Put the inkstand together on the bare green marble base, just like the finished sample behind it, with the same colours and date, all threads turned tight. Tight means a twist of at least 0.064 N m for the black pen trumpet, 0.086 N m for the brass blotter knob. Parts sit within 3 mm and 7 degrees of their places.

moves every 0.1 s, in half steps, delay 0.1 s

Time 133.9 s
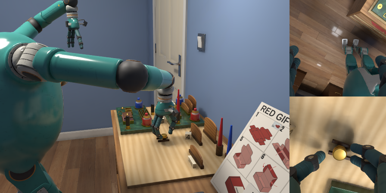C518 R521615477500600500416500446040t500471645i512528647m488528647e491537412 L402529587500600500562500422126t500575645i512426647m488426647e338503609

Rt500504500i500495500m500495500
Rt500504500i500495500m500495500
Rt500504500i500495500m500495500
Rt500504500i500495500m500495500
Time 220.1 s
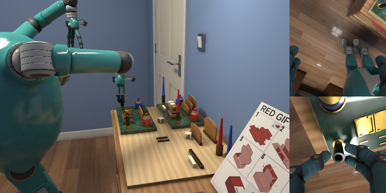C518 R467604565500600500493500400023t500479645i512520646m488520646e476539491 L402529587500600500562500422126t500575645i512426647m488426647e338502609

hold
Rt500505500i500495500m500493500
R500500500500502500500m500491500
Rt500505500m500496500
Rt500505500i500495500m500496500
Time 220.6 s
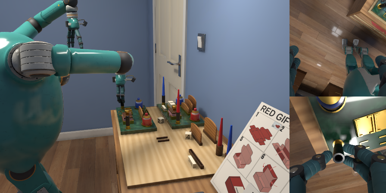C518 R467604565500600500492500400015t500483645i512516646m488514646e476540491 L402529587500600500562500422126t500575645i512426647m488426647e338502609

R500500500500502500500t500505500i500495500m500497500
R500500500500508500500t500504498i500498499m500497499
R500500500500542500500t500514494i500491496m500490496
R500500500500580500500t500522488i500484492m500483492e502498498
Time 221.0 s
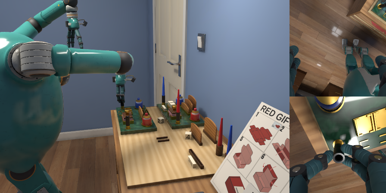C518 R467604565500600500485500401011t500485646i512513646m488513647e476540491 L402529587500600500562500422126t500575645i512426647m488426647e338502609

R502500498500598500500t500522488m500483492
R502498498500600500500t500522488i500484493
R502498498500600500500t500522488i500484493
R500498496500600500500t500523487i500483492m500484492
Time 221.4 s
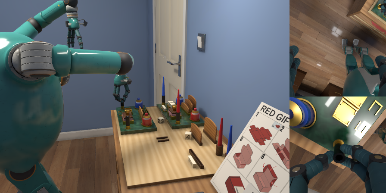C518 R468605565500600500423500436007t500487644i512512645m488510645e476540491 L402529587500600500562500422126t500575645i512426647m488426647e338502609

R500498496500600500500
R500498496500602500500e502502498
R498498496500602500500
R498498496500600500500
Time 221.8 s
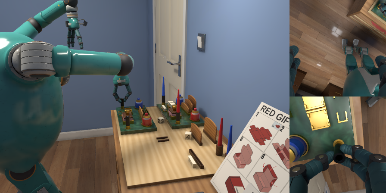C518 R468605564500600500400500506006t500488644i512512645m488510645e476542490 L402529587500600500562500422126t500575645i512426647m488426647e338502609

R498498496500600502500i500482492
R496498497500600502500
R496498499500600500500e498502500
R496498499498600500500
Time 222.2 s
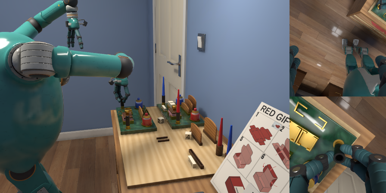C518 R468605564500600500432500573006t500488644i512512645m488510645e476544490 L402529587500600500562500422126t500575645i512426647m488426647e338502609

R496496499500600500500
R496498499500600500500
R496498500500600500500
R496496500500602500500
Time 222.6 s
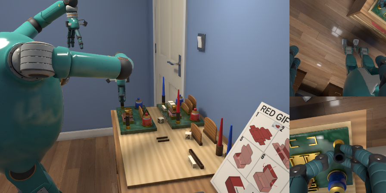C518 R468605564500600500500500600006t500488644i512512645m488510645e475545490 L402529587500600500562500422126t500575645i512426647m488426647e338502609

R496496502500602500500e498506500
R496498502500594500500
R496496502502558500500
R500496502502522500500
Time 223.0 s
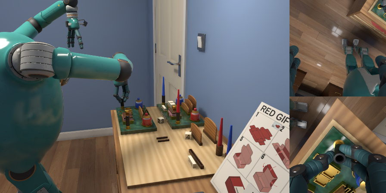C518 R467605564500600500564500577006t500488644i512510645m488512646e475548490 L402529587500600500562500422126t500575645i512426647m488426647e338502609

Ri500486493m500480491
hold
R500498500500506500500
R500498500500536500500
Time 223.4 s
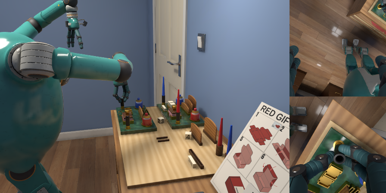C518 R467605564500600500568500573006t500488644i512509645m488512646e475548490 L402529587500600500562500422126t500575645i512426647m488426647e338502609

R500498502500560500500
R502498500498546500500
Rt500522488i500489494m500477489
R502498498500504500500
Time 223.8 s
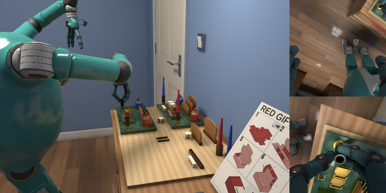C518 R466605564500600500587500550006t500488644i512507645m488514646e474549490 L402529587500600500563500422126t500575645i512426647m488426647e338502609

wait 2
Rt500517492i500493496m500481492
Rt500506498i500498499m500493498
Rt500499500i500501500m500501500
R504498498t500498500i500502500m500502500
Rt500497500i500503500m500503500
Rt500496500i500505500m500503500
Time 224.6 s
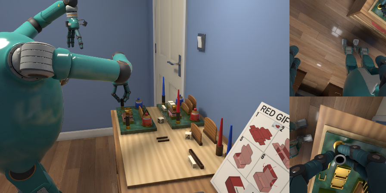C518 R466605564500600500587500549009t500486645i512508645m488517647e474549490 L402529587500600500562500422126t500575645i512426647m488426647e338502609

Rt500492500i500513501m500506500
Ri500515502
Rt500495501m500503500
R498500500i500505501
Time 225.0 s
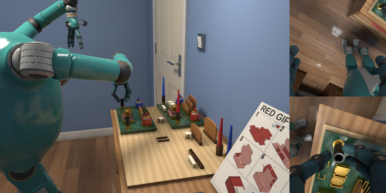C518 R467604564500600500587500549023t500479645i512518646m488521647e474549490 L402529587500600500562500422126t500575645i512426647m488426647e338502609

Rt500499501i500500501
Ri500498500
R500498500
R500490500
R500482500
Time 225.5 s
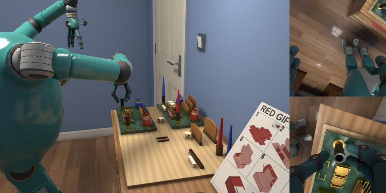C518 R467604564500600500587500549028t500477646i512522647m488522647e474549490 L402529587500600500562500422126t500575645i512426647m488426647e338502609

R502478498
R505474491
R515468472500502500500
R528466450500504500500e539488453
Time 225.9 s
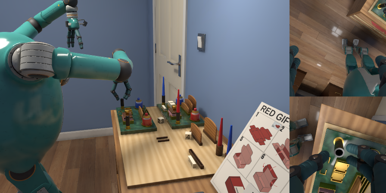C518 R467600563500600500587500549028t500477646i512522647m488522647e475547490 L402529587500600500562500422126t500575645i512426647m488426647e338502609

R543480422500508502500e550496427
R553494403500508502500e553506407
R558500394500508500500
R558502394498508500500
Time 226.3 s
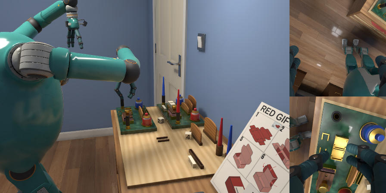C518 R476595548500600501589500545028t500477646i512522647m488522647e485547474 L402529587500600500562500422126t500575645i512426647m488426647e338502609

R558502396498508500500
R558502396498508500500
R558502394500508502500
R558502394500508502500
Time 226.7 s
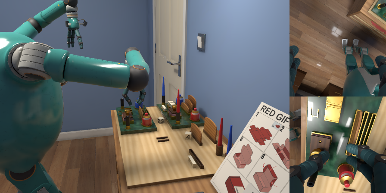C518 R488595524501600500592499539028t500477646i512522647m488522647e493548451 L402529587500600500562500422126t500575645i512426647m488426647e338502609

R558504394498508500500
R558506396498508500500e496476398
R556510396500508500500
R558512396500508500500
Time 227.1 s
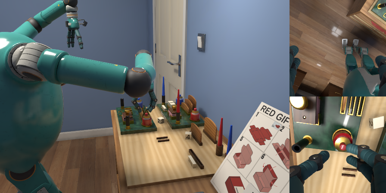C518 R501596501500600500594500534028t500477646i512522647m488522647e493545427 L402529587500600500562500422126t500575645i512426647m488426647e338502609

R558514394498508500500
R558512394500510500500
R558514396500510500500
R558516396500508500500
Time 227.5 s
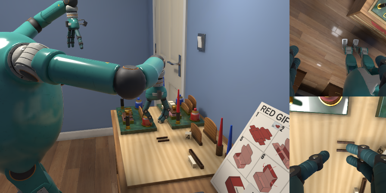C518 R513599477500600500596500528028t500477646i512522647m488522647e489539407 L402529587500600500562500422126t500575645i512426647m488426647e338502609

R558516396500508500500
R558516394500508500500
R558518396500508500500
R556520398498508500500
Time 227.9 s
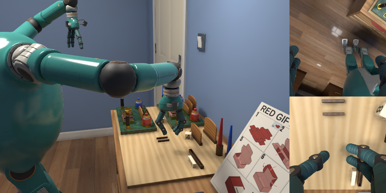C518 R526602454500600501598500522028t500477646i512522647m488522647e483533394 L402529587500600500562500422126t500575645i512426647m488426647e338502609

R551524407498508498500e488486481
R543528420500506498500
R528526448500504500500
R515520474
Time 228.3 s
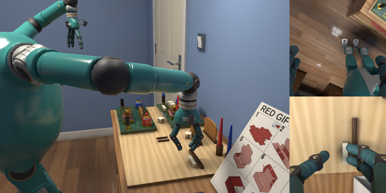C518 R537607434500600500599500516028t500477646i512522647m488522647e479531390 L402529587500600500562500422126t500575645i512426647m488426647e338502609

R505512491
hold
hold
hold
hold
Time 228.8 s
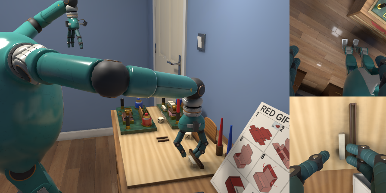C518 R539610430500600500599500516028t500477646i512522647m488522647e479532390 L402529587500600500562500422126t500575645i512426647m488426647e338502609

R502512504
R505524505500502500500
R502524504
R500516500
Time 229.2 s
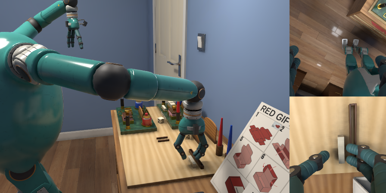C518 R539613431500600500599500515028t500477646i512522647m488522647e480534391 L402529587500600500562500422126t500575645i512426647m488426647e338502609

R498510498
R496506499
R494502499
R492500499
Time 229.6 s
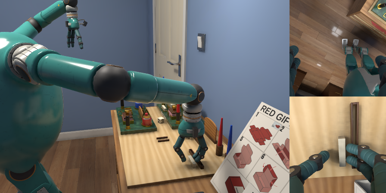C518 R539615431500600500599500515028t500477646i512522647m488522647e480536391 L402529587500600500562500422126t500575645i512426647m488426647e338502609

R488500497
R484500498
R484500498
R484500498
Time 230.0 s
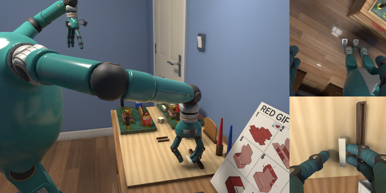C518 R536615430500600500599500515028t500477646i512522647m488522647e479534389 L402529587500600500562500422126t500575645i512426647m488426647e338502609

R484500498
R486500498
R490500497
hold
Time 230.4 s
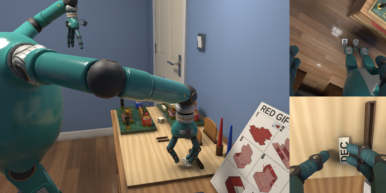C518 R533615430500600500599500515028t500477646i512522647m488522647e477532387 L402529587500600500562500422126t500575645i512426647m488426647e338502609

R502494500
R508488501
R512480503
R514476502
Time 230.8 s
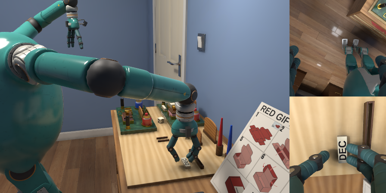C518 R533614430500600500599500515028t500477646i512522647m488522647e477531387 L402529587500600500562500422126t500575645i512426647m488426647e338502609

R510482501
hold
hold
hold
R498500500500488500500t500492500i500508500m500508500
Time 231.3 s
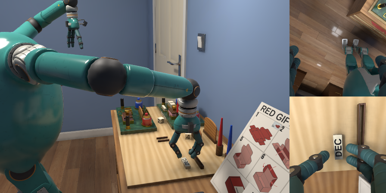C518 R535611430500600500599500515028t500477646i512522647m488522647e478531388 L402529587500600500562500422126t500575645i512426647m488426647e338502609

R498498500500474500500t500483500i500516500m500516500
R498496500500454500500t500479500i500521500m500520500
R498496498502434500500
R498496498502422498500
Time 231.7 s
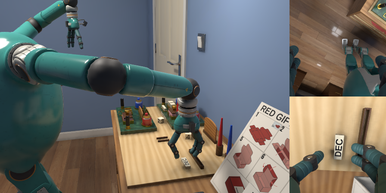C518 R535610430500600500594500534054t500464646i512534647m488534647e478530387 L402529587500600500562500422126t500575645i512426647m488426647e338502609

R498496498500416498500
R498496500500414500500i500501500
R496496500500414500500
R496496499500416500500
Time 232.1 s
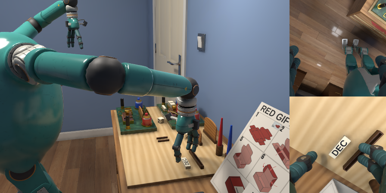C518 R534609430500600500557500582071t500455646i512543647m488543647e477530387 L402529587500600500562500422126t500575645i512426647m488426647e338502609

R498496498500416500500
R498500498500418500500e500492500
R498500500502426498500
R498500500502446500500
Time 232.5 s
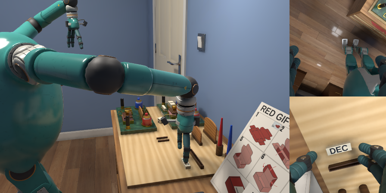C518 R533609430500600500497500600071t500455646i512543647m488543647e477529386 L402529587500600500562500422126t500575645i512426647m488426647e338502609

R498500500500468500500
R498502500500484500500
R500502500
hold
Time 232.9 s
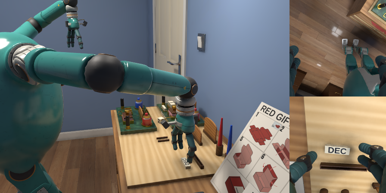C518 R533609430500600500469500595071t500455646i512543647m488543647e477528386 L402529587500600500562500422126t500575645i512426647m488426647e338502609

hold
R502512500
R504526500
R504534500
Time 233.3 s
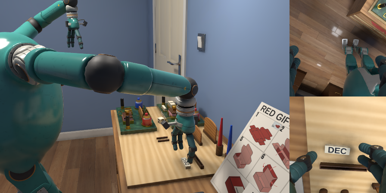C518 R533610430500600500469500595071t500455646i512543647m488543647e477529386 L402529587500600500562500422126t500575645i512426647m488426647e338502609

R502536500500502500500
R500530500
R500522500
R500512498
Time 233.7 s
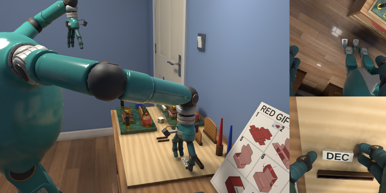C518 R534617430500600500469499595071t500455646i512543647m488543647e478534387 L402529587500600500562500422126t500575645i512426647m488426647e338503609

R498506500
R498506500
Rm500501500
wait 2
Rt500505500i500495500m500495500
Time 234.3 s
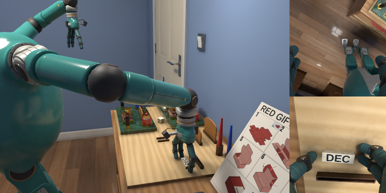C518 R534618430500600500469500595071t500455646i512543647m488543647e478535388 L402529587500600500562500422126t500575645i512426647m488426647e338503609

R500506500500498500500
hold
R500506498500500500500t500505500i500495500m500495500
Rt500505500m500495500
Ri500500499m500495500
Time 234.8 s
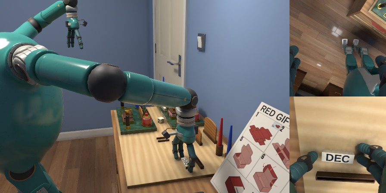C518 R534618430501600500469500595067t500457646i512542647m488540647e478535387 L401529587500600500562500422126t500575645i512426647m488426647e338503609

Rt500505500m500495500
R498506500i500501500m500495500
Rt500505500
hold
Rt500505500m500495500
Rt500500499
Rt500503500i500497500m500497500
R498500500t500506499i500495500m500495499
R500492498
R500480500t500506500i500495500m500495500
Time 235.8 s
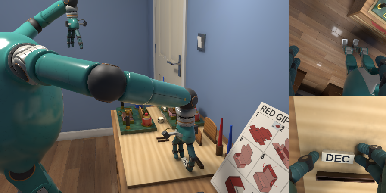C518 R534618430501600500469500595061t500460645i512540647m488537647e478534387 L402529587500600500562500422126t500575645i512426647m488426647e338503609

R500468500t500505500i500495500m500495500
R500456500t500505500i500495500
R500452500t500505499i500495499m500495499
R500468500t500502500i500497500m500497500
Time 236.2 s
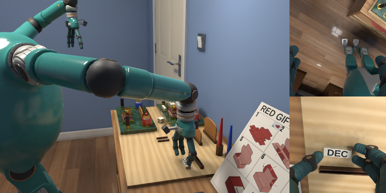C518 R534612430501600500469500595049t500467645i512535647m488531646e477531386 L402529587500600500562500422126t500575645i512426647m488426647e338502609

Rt500504500i500495500m500496500
Rt500503501m500496501
Rt500504500i500495500
Rt500504500i500495500m500496500
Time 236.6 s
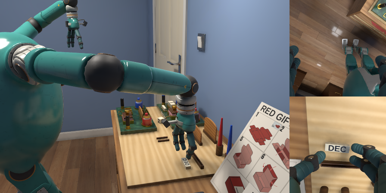C518 R534608430500600500469500595040t500471645i512530646m488527646e477528386 L402529587500600500562500422126t500575645i512426647m488426647e338503609

Rt500504500i500495500m500495500
Rt500504500i500495500m500495500
Rt500504500i500495500m500495500
Rt500504500i500496500m500495500
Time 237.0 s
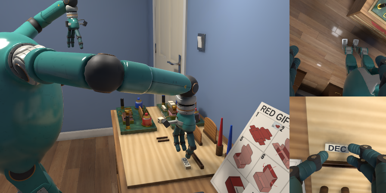C518 R534608430500600500469500595031t500476645i512524646m488522647e477528386 L402529587500600500562500422126t500575645i512426647m488426647e338502609

Rt500504500i500496500m500495500
Rt500504500i500496500m500495500
Rt500504500i500496500m500495500
Rt500504500i500496500m500495500
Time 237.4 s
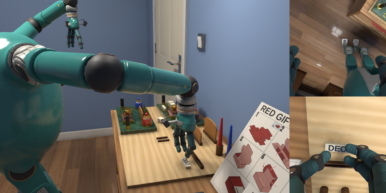C518 R534608430500600500469500595021t500480645i512520646m488517647e477528386 L402529587500600500562500422126t500575645i512426647m488426647e338502609

Rt500504500i500496500m500495500
Rt500504500i500496500m500495500
Rt500504500i500496500m500495500
Rt500504500i500496500m500495500
